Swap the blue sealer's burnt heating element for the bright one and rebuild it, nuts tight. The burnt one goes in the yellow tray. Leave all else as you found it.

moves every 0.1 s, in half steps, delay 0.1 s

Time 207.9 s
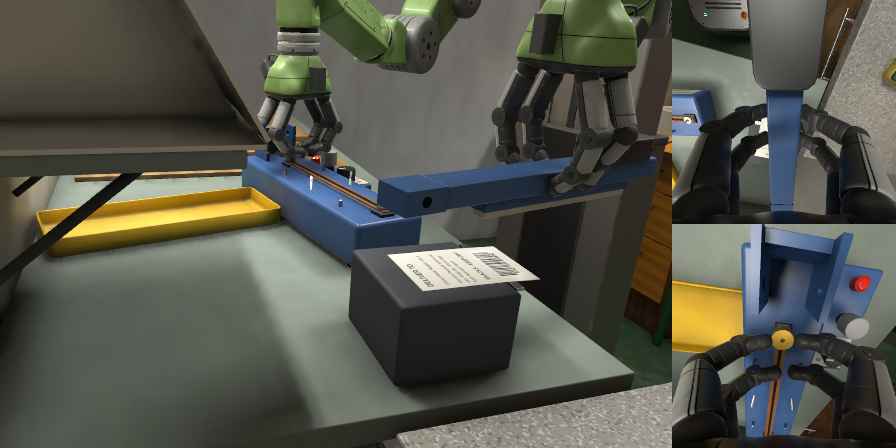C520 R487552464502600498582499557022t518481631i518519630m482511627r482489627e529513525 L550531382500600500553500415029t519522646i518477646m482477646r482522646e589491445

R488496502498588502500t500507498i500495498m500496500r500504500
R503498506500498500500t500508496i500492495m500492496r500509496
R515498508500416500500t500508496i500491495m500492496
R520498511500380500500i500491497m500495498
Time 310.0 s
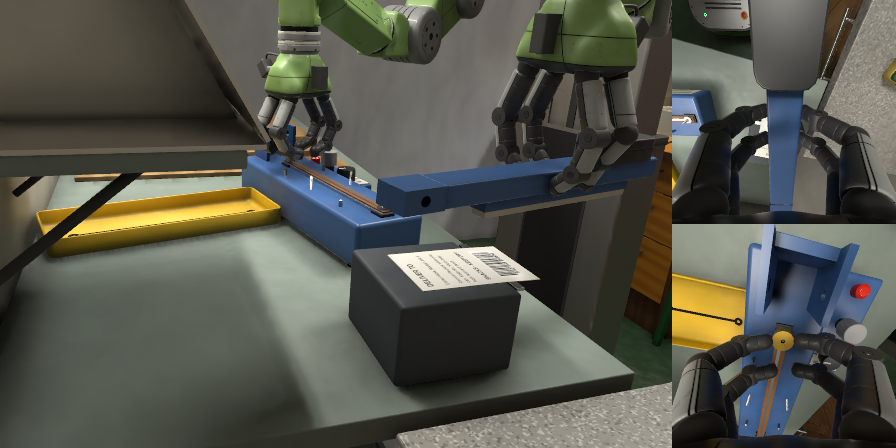C520 R488552465503600498554500584017t518483630i518517630m482514630r482486630e531508527 L550531382500600500553500415029t518522646i518477646m482477646r482522646e589491445

R495500497500566500500
R490500491500614500500m500499499
R487500492500626500500t500503499i500498499
R485500496500624498500t500501500i500499500r500499500
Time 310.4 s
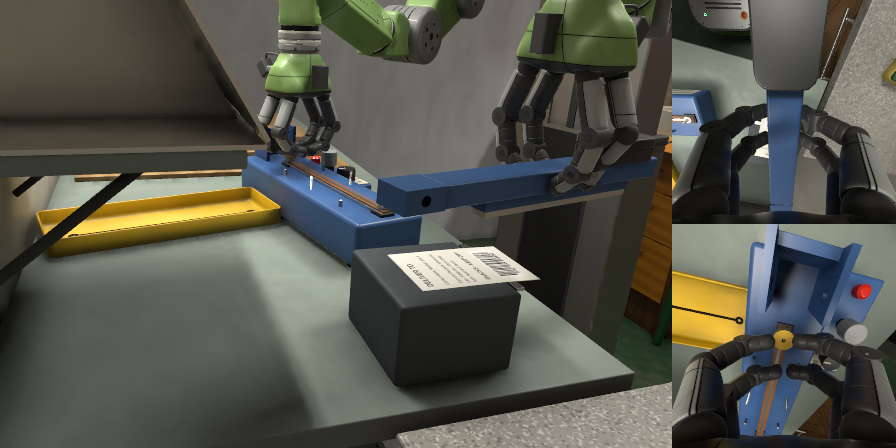C520 R487551464501600497577500564016t518484630i518516630m482509629r482490628e530509526 L550531382500600500553500415029t518522646i518477646m482477646r482522646e589491445

R486500500500612498500t500499500i500501500m500501501
R490500504498572500500t500498500m500502501r500498500
Rt500497500i500502500m500503501r500497500
R501500504500506500500t500497500i500502500m500503500r500497500
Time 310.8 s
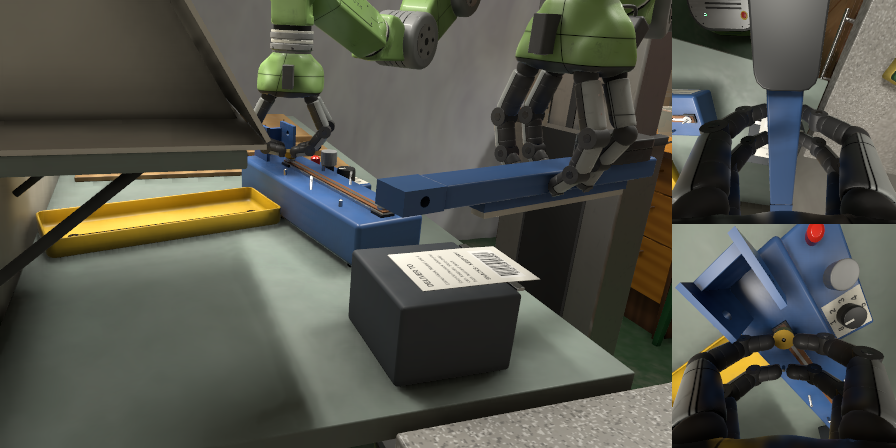C520 R483552463500600497600500493018t518483630i518517630m482510629r482489628e529511525 L550531382500600500553500415029t518522646i518477646m482477646r482522646e589491445

Ri500502500
Ri500501500m500502500r500498500
Rt500501500i500500501m500505501r500496501
Rr500496502
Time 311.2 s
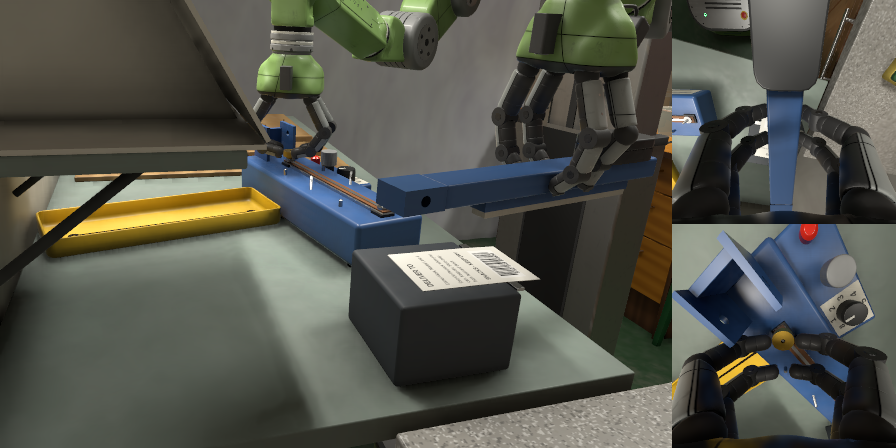C520 R484552463500600497600500492022t518481630i518519630m482513629r482486628e528511525 L550531382500600500553500415029t518522646i518477646m482477646r482522646e589491445

Rm500504502r500496502
R500498502m500503501
hold
hold
hold
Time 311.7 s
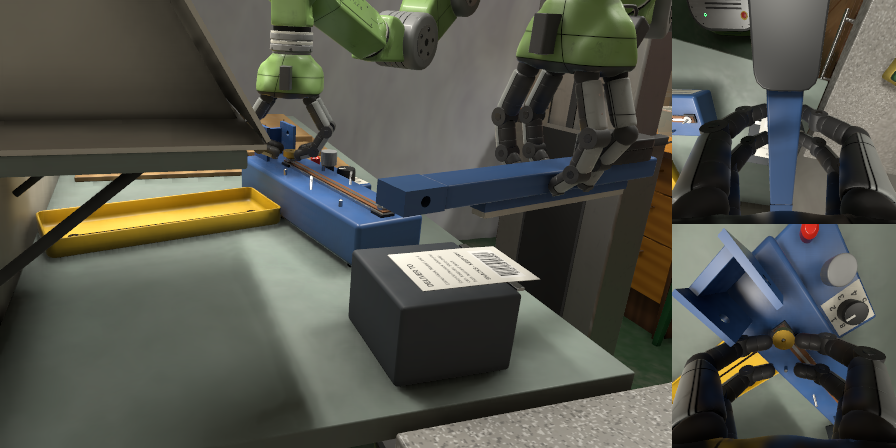C520 R483552463500600497600500492021t518482630i518519631m482518631r482482630e528511524 L550531382500600500553500415029t518522646i518477646m482477646r482522646e589491445

R507498505500454500500
R515498506500408500500
R520500509498382500500
R518498513498378500500t500503501i500497500m500497500r500503500
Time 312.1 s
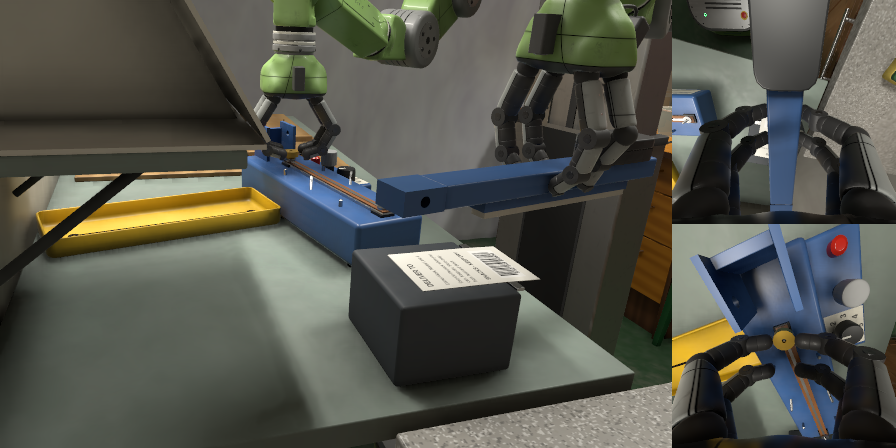C520 R485552463501600497594500533021t518482630i518519631m482519631r482482630e529510525 L550531382500600500553500415029t518522646i518477646m482477646r482522646e589491445

R515498516500376500500t500501500i500498499m500498499r500501499
R511498516500392500500t500504499i500495498m500495498r500505498
R503500506500474500500t500505497i500492496m500492496r500508496
R495500495500564500500m500494497r500507497
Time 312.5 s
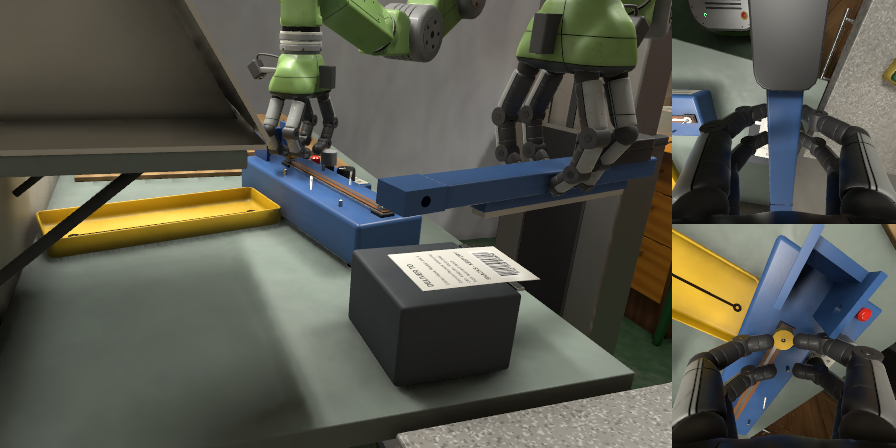C520 R488552466503600498544500590018t518483630i518517630m482515629r482485629e531508527 L550531382500600500553500415029t518522646i518477646m482477646r482522646e589491445

R488500490500614500500t500503498i500496498m500498499r500502499
R487500492500626500500t500502500i500497499
R483500497500626500500t500501500i500499500
R484500501498610500500t500499500i500501500m500501500
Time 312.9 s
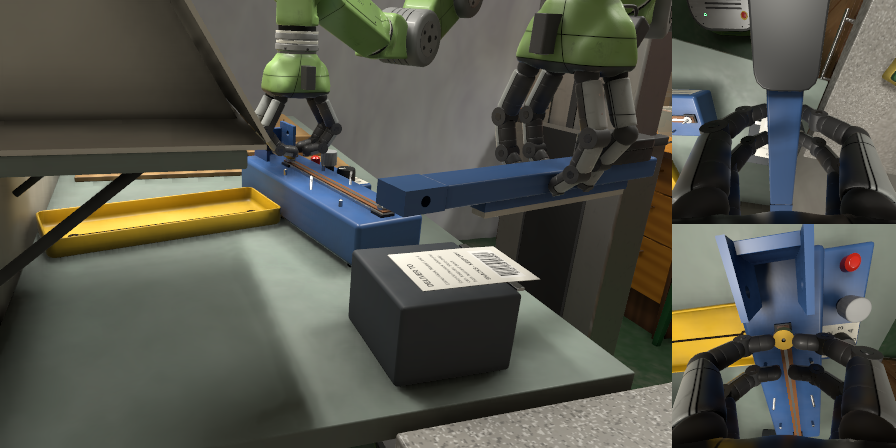C520 R485551463501600497597500523016t518484630i518516629m482512628r482489627e529510525 L550531382500600500553500415029t518522646i518477646m482477646r482522646e589491445

R496502503498528500500t500498500m500502500r500498500
R511502506500436500500i500501500m500502500
R518500509500386500500r500498500
R518498513500374500500t500503501i500501501m500501503r500499503
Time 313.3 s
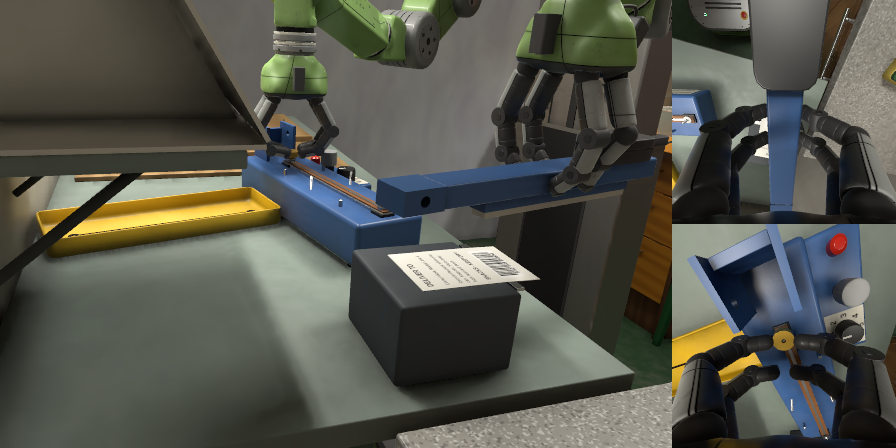C520 R485552464501600497594500533019t518482630i518518629m482513628r482487627e529511525 L550531382500600500553500415029t518522646i518477646m482477646r482522646e589491445

R515498516500376500500t500504500i500497500m500499502r500501502
R511498516500392500500t500505499i500495499m500497500r500503500
R503500506500474500500t500504498i500495498
R497500494500564500500t500504498i500495498m500497498r500503498
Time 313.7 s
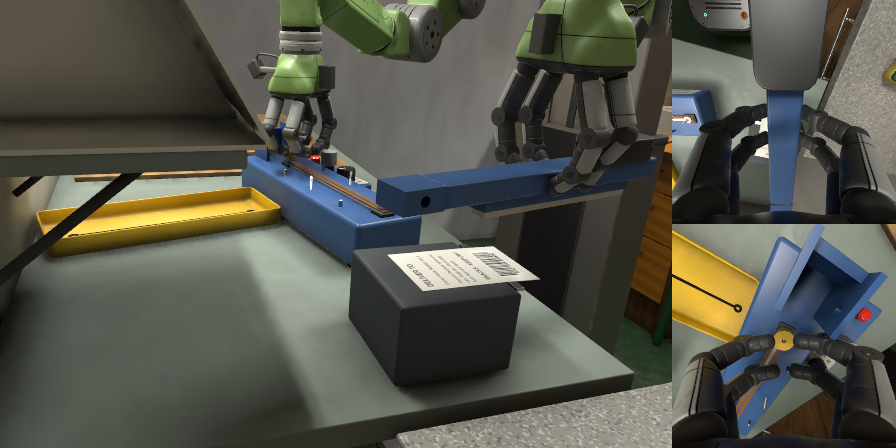C520 R488552466503600499544500590017t518484630i518517630m482512629r482488629e531508527 L550531382500600500553500415029t518522646i518477646m482477646r482522646e589491445

R490500491500614500500m500498499r500502499
R487500492498626498500t500503499i500497499m500499500r500501500
R483500497498628500500t500501500i500499500m500501501r500499501
R486500500500610500500t500499500i500501500
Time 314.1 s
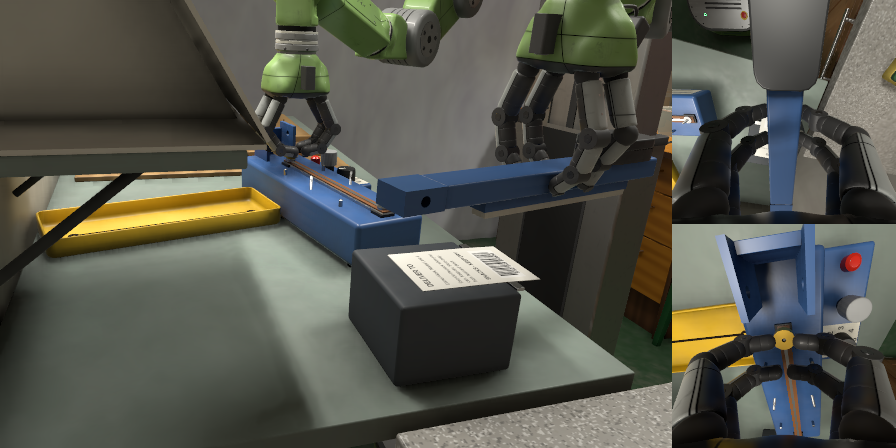C520 R485552463501600497594500534016t518485630i518517629m482510628r482490628e529510525 L550531382500600500553500415029t518522646i518477646m482477646r482522646e589491445

R496500503500528500500t500498500m500503500r500497500
R511500506500436500500t500498500i500503500m500503500r500497500
R518500509498386500500t500498500m500503500r500497500
R518498511498376500500t500502500i500501501m500502502r500498502
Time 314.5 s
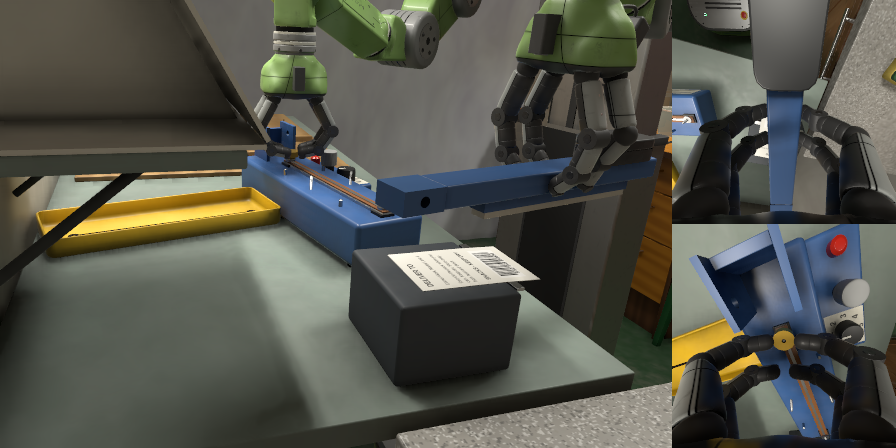C520 R485552464501600497594500533020t518482630i518518629m482513628r482487628e529511525 L550531382500600500553500415029t518522646i518477646m482477646r482522646e589491445

R515498516500376500500t500505499i500496499m500498500r500502500
R511498516500392500500t500507498i500492497m500493498r500507498
R503500508500474500500t500506498i500492497
R495500497500566500500t500504498i500496499m500497499r500503499
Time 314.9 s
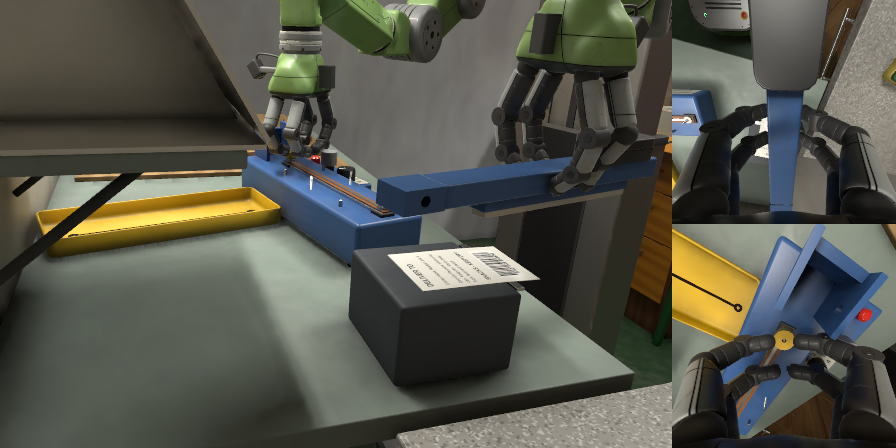C520 R488552466503600498543500590017t518484630i518517629m482510628r482490628e531508527 L550531382500600500553500415029t518522646i518477646m482477646r482522646e589491445

R490500491500616500500i500496499m500499500
R487500492500626500500i500497499
R483502497500628500500t500501500i500499500
R486502500498610500500t500499500i500501500m500501500
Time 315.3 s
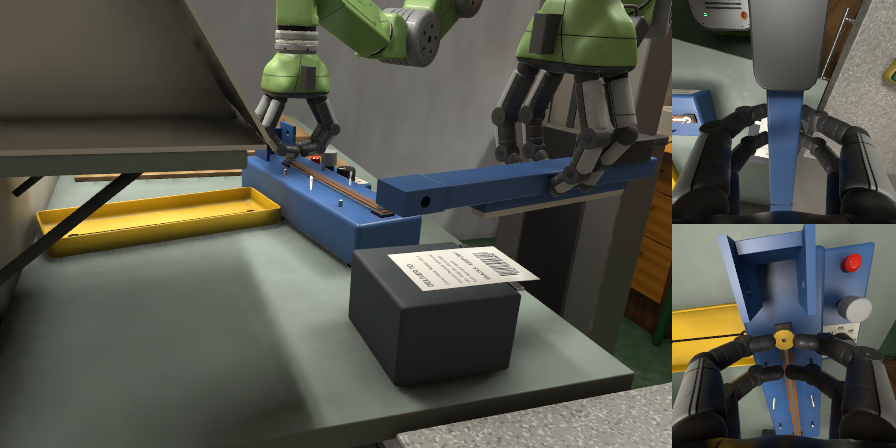C520 R485552463501600497594500534016t518485630i518517629m482508628r482492628e529510525 L550531382500600500553500415029t518522646i518477646m482477646r482522646e589491445

R498500502498528500500t500498501i500501500m500502500r500499500
R511500506500436500500t500497501i500502500m500503500r500498500
R518500509500388500500t500497501i500503500m500503500r500497500
R518498511500376500500t500502500i500499501m500504503r500495503
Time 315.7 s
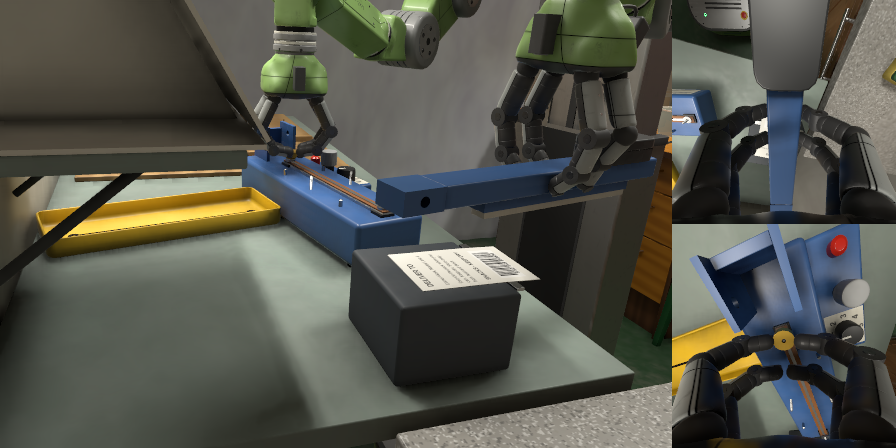C520 R485552464501600497594500534020t518482631i518518629m482510628r482491628e529511525 L550531382500600500553500415029t518522646i518477646m482477646r482522646e589491445

R515498516500376498500i500497501
R511498516500392498500
R503500508500476500500i500500501r500500501
R495500495500566500500t500504498i500497498m500496498r500504498
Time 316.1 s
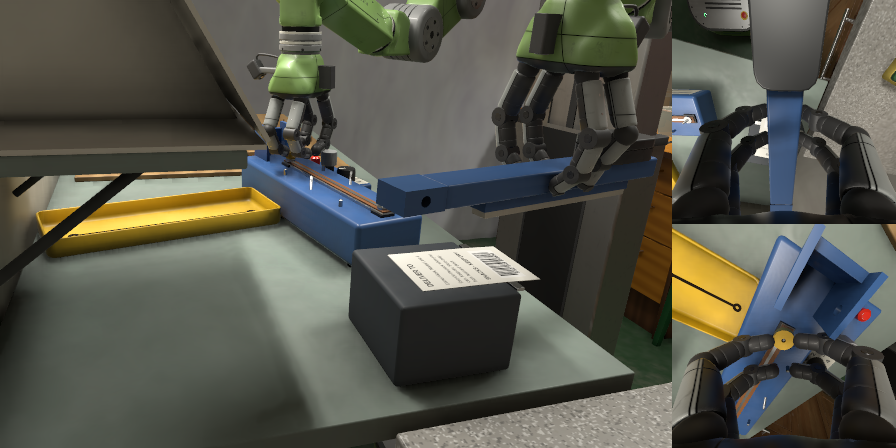C520 R488552466503600499543500590018t518484631i518517630m482513630r482486630e531508527 L550531382500600500553500415029t518522646i518477646m482477646r482522646e589491445

R488500490500614500500t500505498i500496498m500495498r500505498
R485498492498624500500r500504498
R484498499498626500500t500502499i500498499m500500499r500500499
R486500502500608500500t500499500i500499500m500506501r500494501
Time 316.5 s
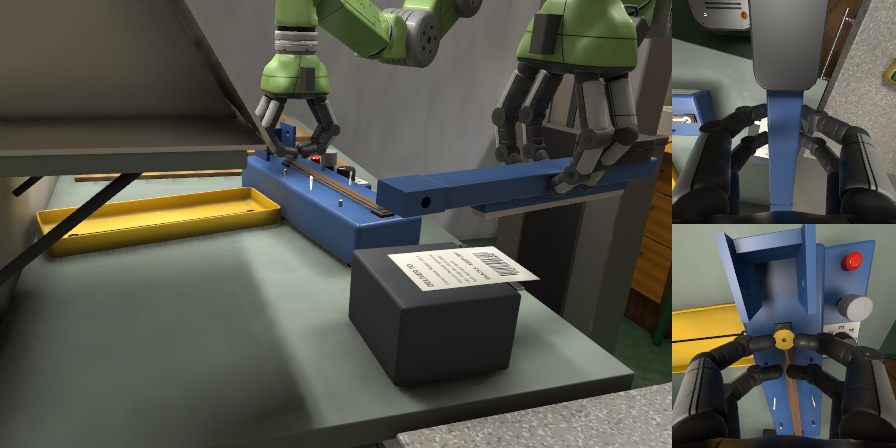C520 R485552463501600497594500533016t518485630i518517630m482509629r482491629e529510525 L550531382500600500553500415029t518522646i518477646m482477646r482522646e589491445

R499500504500526500500t500497500i500502501m500509502r500491502
R511500506500436500500m500508502r500492502
R518498509500386500500t500497500
R518498511500376500500t500503500i500497500m500498500r500503500
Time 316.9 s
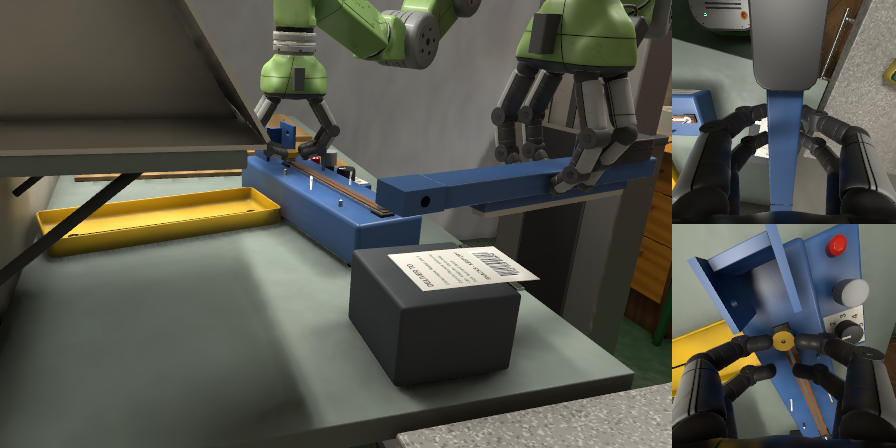C520 R485552464501600497594500533021t518482630i518518631m482517630r482483630e529511525 L550531382500600500553500415029t518522646i518477646m482477646r482522646e589491445

R514498514498376500500i500497498m500497499r500503499
R510498515498392500500t500507498i500493497m500493497r500507497
R503498508500474500500t500508496i500491495m500491495r500508495
R495500497500564500500t500504498i500494498m500496498r500504498
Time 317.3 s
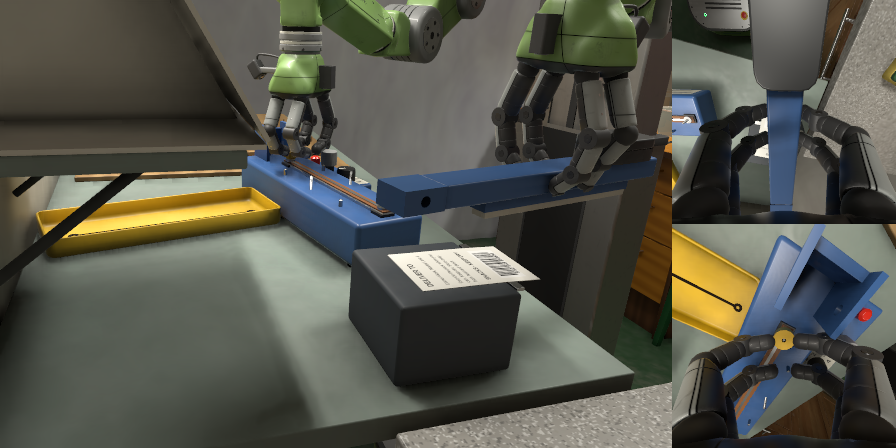C520 R488552466503600498544500590017t518484631i518517630m482513629r482487629e531508527 L550531382500600500553500415029t518522646i518477646m482477646r482522646e589491445

R489500492500614500500t500505498
R487500492500626500500t500504499i500496499m500500501
R483502497500628500500t500501499i500498499
R486502500498610500500t500499500i500500499m500501500
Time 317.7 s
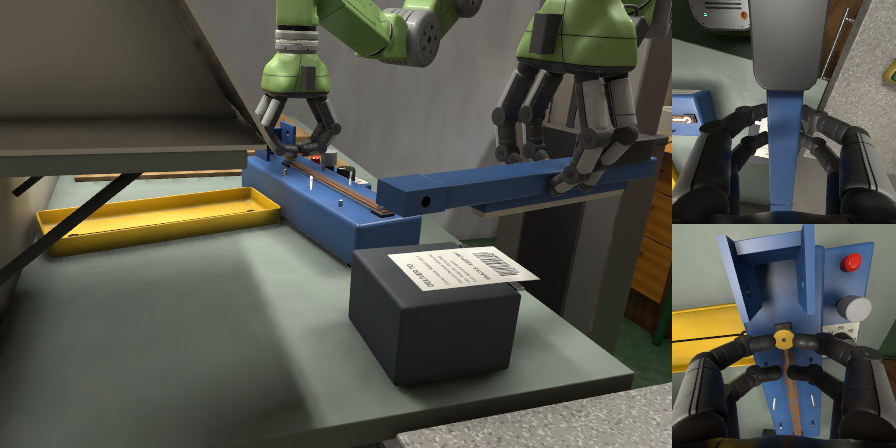C520 R485551463501600497594500534016t518485631i518516630m482510627r482490627e529510525 L550531382500600500553500415029t518522646i518477646m482477646r482522646e589491445

R496502503498528500500t500498500i500501500r500498500
R511500506500436500500t500497500i500502500m500503499
R518500509500386500500r500498500
R516498512500376500500t501502500i500501501m500504503r500496503
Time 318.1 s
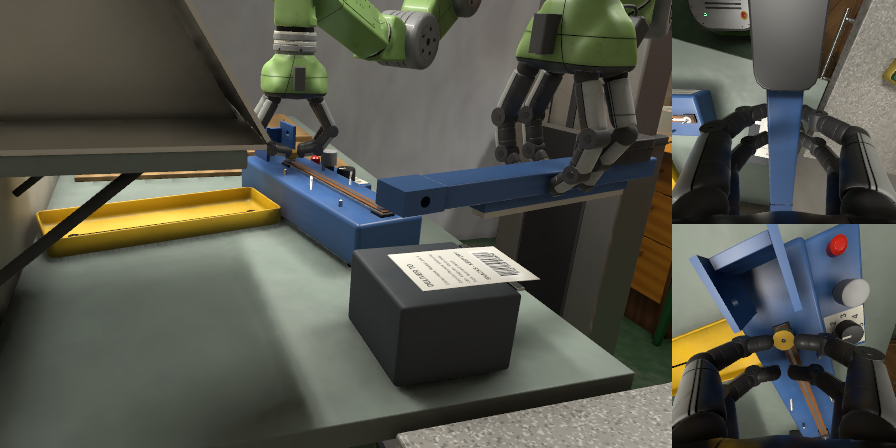C520 R485552464501600497594500533020t518482630i518518629m482512627r482488627e529511525 L550531382500600500553500415029t518522646i518477646m482477646r482522646e589491445

R515498516500376500500t501505499i500497499m500499502r500501501
R511498516500392500500t500507498i500494498m500496500r500504500
R503498508500474498500t500504498i500495498m500496499r500504499
R497500496500564498500i500496499
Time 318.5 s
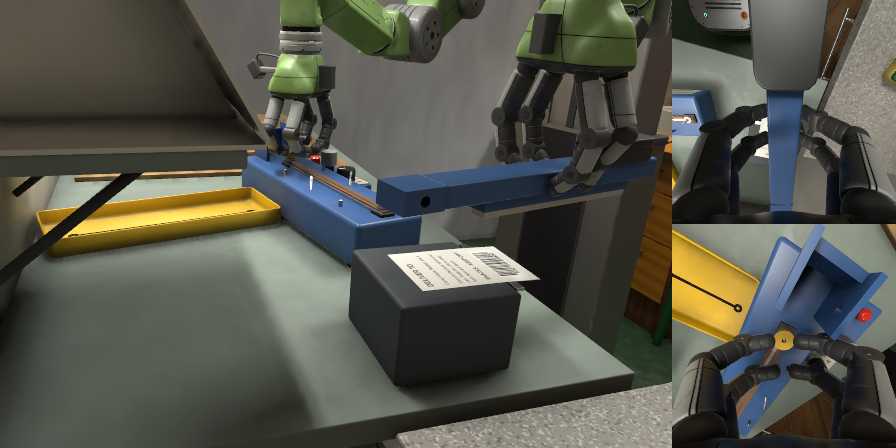C520 R488552466503600499543500590017t518484630i518517629m482511628r482489628e531508527 L550531382500600500553500415029t518522646i518477646m482477646r482522646e589491445

R490500491500614500500t500504498m500499500
R487500492500624500500t500503499i500498499
R485500496500624500500t500501500i500499500
R486500500498612500500t500499500i500501500m500501500r500499500
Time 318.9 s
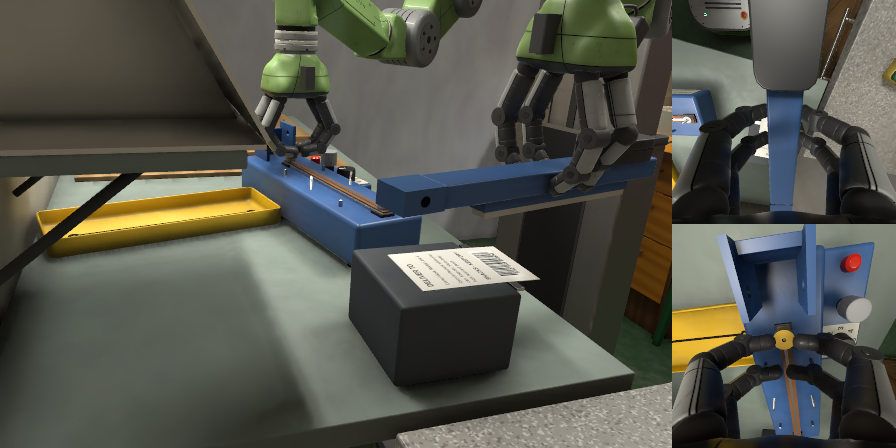C520 R485552463501600497594500534016t518485630i518517629m482510628r482490628e529510525 L550531382500600500553500415029t518522646i518477646m482477646r482522646e589491445

R490500502498570500500t500498500m500502500r500498500
R497500505500528500500t500497500i500502500m500503500r500497500
Ri500502500m500503500r500497500
Ri500502500 Lt501467483i499546472m499546472r499454471
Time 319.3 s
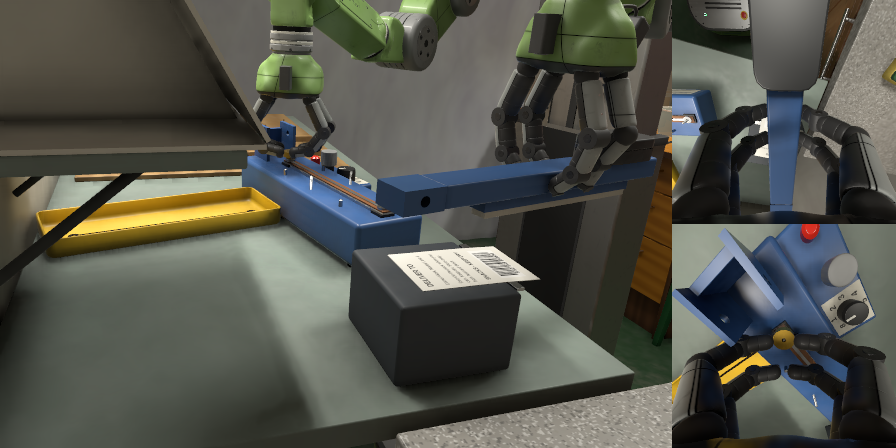C520 R483552463500600497600500492020t518482630i518518629m482512628r482488628e528511524 L550531382500600500553500415029t518522646i518477646m482477646r482522646e589491445

R502498502498492500500i500501500m500504501r500496501
R507498503500454500500i500499501m500505502r500495502
R513500506500412500500t500500501i500499501
R518498509500386500500m500503502
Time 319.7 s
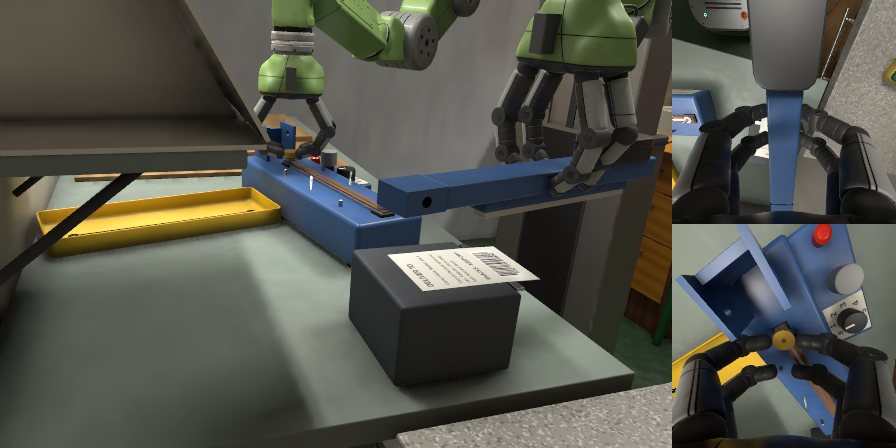C520 R484552463501600497599500514022t518481630i518519630m482516629r482484629e529511525 L550531382500600500553500415029t519522646i518477646m482477646r482522646e589491445

R518498513498378500500t500504501i500498501m500498501r500502501
R515498516498376500500t500502500i500499500m500499500r500501500
R511500516500392500500t500504498i500495498m500495498r500505498
R503500506500474500500t500506497i500492496m500493496r500507496
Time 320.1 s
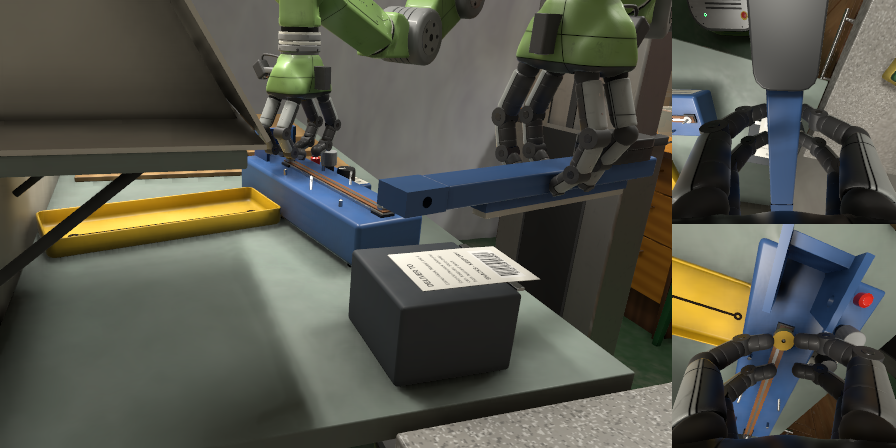C520 R487552465503600498554500584019t518483631i518518631m482516630r482484630e530509527 L550531382500600500553500415029t519522646i518477646m482477646r482522646e589491445

R495498495500564500500t500507496i500491495m500491495r500509495
R490498489500614500500m500494497r500506497
R487500492500626500500t500505498i500493497m500497499r500503499
R485500496500626500500t500501499i500497499m500502501r500498501
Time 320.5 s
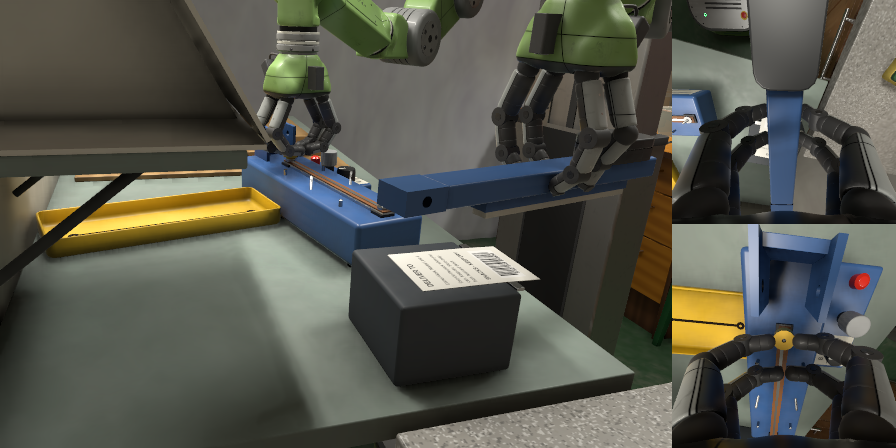C520 R486552464502600497584500554016t519485630i518516629m482508626r482492626e530510526 L550531382500600500553500415029t519522646i518477646m482477646r482522646e589491445

R486500500500610500500t500499500i500501500m500504502r500496502
R496500503498526500500t500498500m500505501r500495501
R511500504498434500500t500498500i500502500m500504501r500496501
R518500509500386500500t500498501
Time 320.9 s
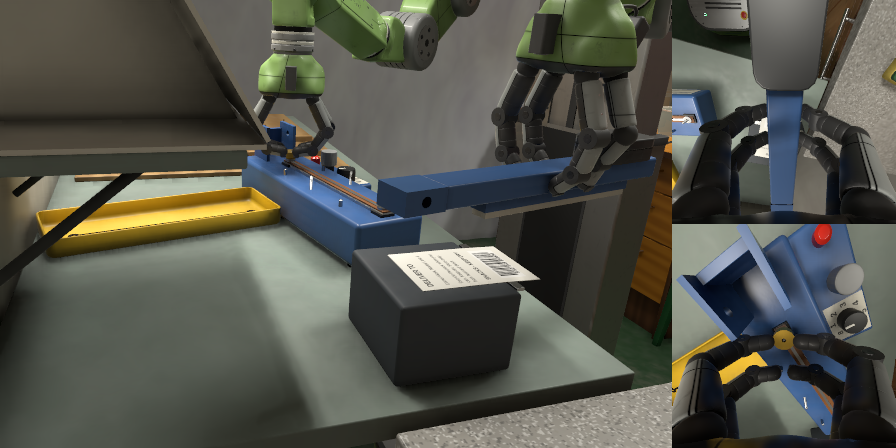C520 R484552463500600497599500513018t519483630i518517629m482512627r482488627e529511525 L550531382500600500553500415029t519522646i518477646m482477646r482522646e589491445

R516498514500376500500t500502501i500501501m500504503r500496503
R515498516500376500500t500505499i500497499m500499501r500501501
R511498516500390500500t500506498i500495499m500497500r500503500
R503498506500474500500
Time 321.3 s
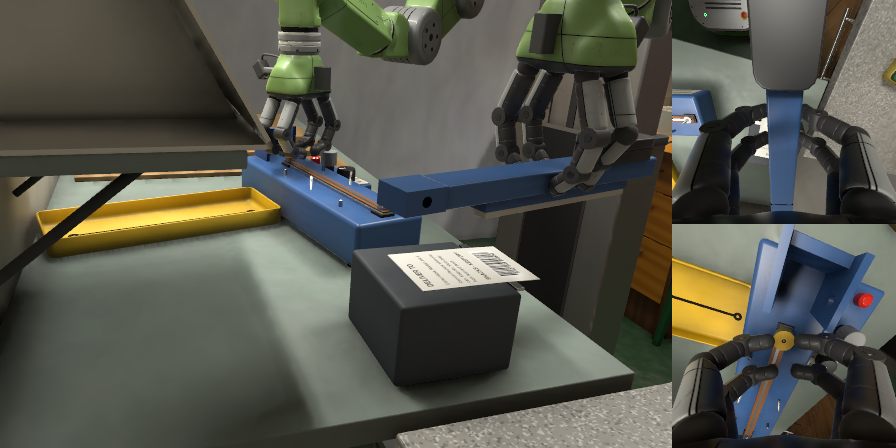C520 R487552465503600498554500584017t519484630i518517629m482514629r482486629e530509526 L550531382500600500553500415029t519522646i518477646m482477646r482522646e589491445

R495500495500566500500
R490500491498616500500
R487502494498626500500t500502499i500497499
R485502496500626500500t500501500i500499500
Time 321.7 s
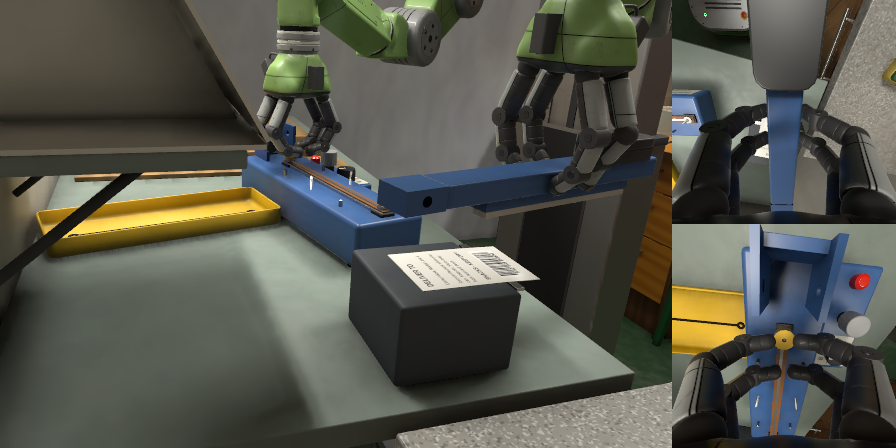C520 R486552464501600497584500554016t519485630i518517629m482511628r482489628e530510526 L550531382500600500553500415029t519522646i518477646m482477646r482522646e589491445

R486502500500610500500t500499500i500501500m500501500r500499500
R498500502500526500500i500502500m500502500r500498500
R511500506500436500500t500498500i500503500m500503500r500497500
R518500509498386498500t500498500m500503500r500497500
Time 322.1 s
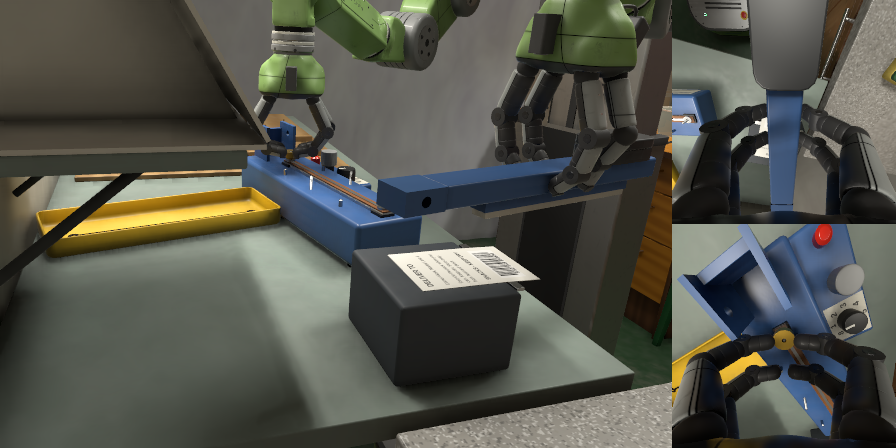C520 R484552463500600497599500513018t519484630i518518629m482512628r482488628e529511524 L550531382500600500553500415029t519522646i518477646m482477646r482522646e589491445

R518498513498378498500t500501501i500498502m500502503r500498503
R515498516500376500500
R510498515500392502500t500502501i500496501m500500502r500500502
R503500506500474500500t500502499i500499499m500499499
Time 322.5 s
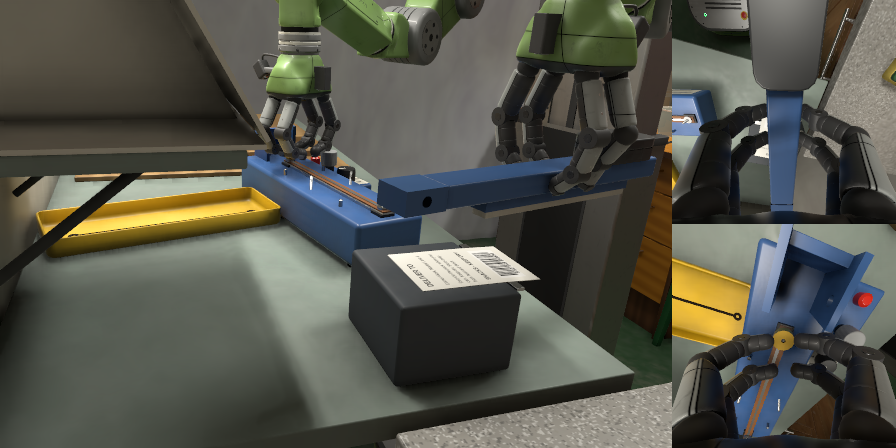C520 R487552465503600498554500584018t519483631i518517631m482514631r482485631e530509526 L550531382500600500553500415029t519522646i518477646m482477646r482522646e589491445

R495498495500564500500t500504498i500496497m500495497r500505497
R489500492500614500500
R487500492498624500500t500503499i500497499m500498499r500503499
R483500497498626500500t500501500i500499500m500502501r500498501
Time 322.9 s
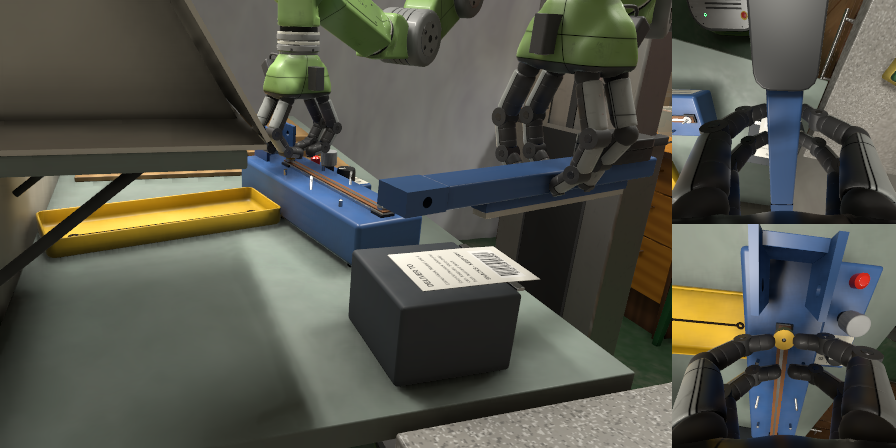C520 R486552464502600498585500553017t519484630i518517630m482510628r482489628e530510526 L550531382500600500553500415029t519522646i518477646m482477646r482522646e589491445

R486500500500608500500t500499501i500501501m500504502r500496502
R497500505500526500500t500498501i500502501m500504502r500495502
R511500506500434500500t500497500i500503501m500504501r500495501
R518500509498386500500t500497500m500503500
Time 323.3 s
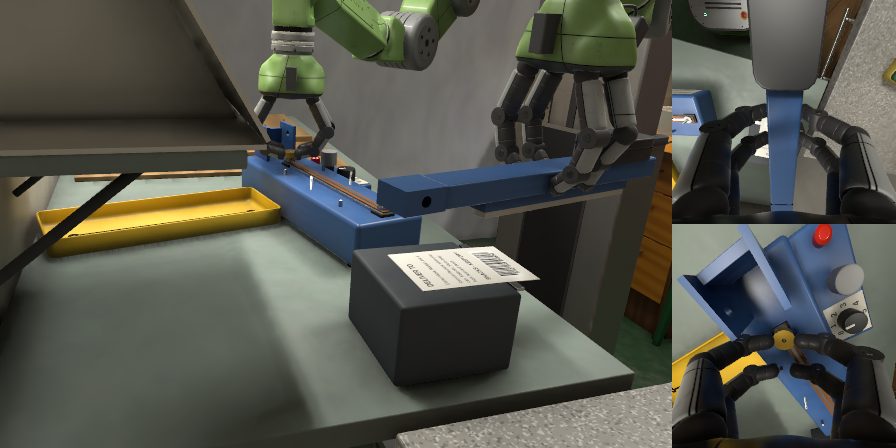C520 R485552463501600497597500523020t519482631i518519631m482514630r482485630e529511525 L550531382500600500553500415029t519522646i518477646m482477646r482522646e589491445

R518498511500376500500t500504500i500497500m500499500r500501500
R515498516500376500500t500504499i500497499m500498499r500503499
R511498516500392500500t500506498i500493497m500493498r500507497
R503498508500474498500t500507496i500491495m500491495r500509495
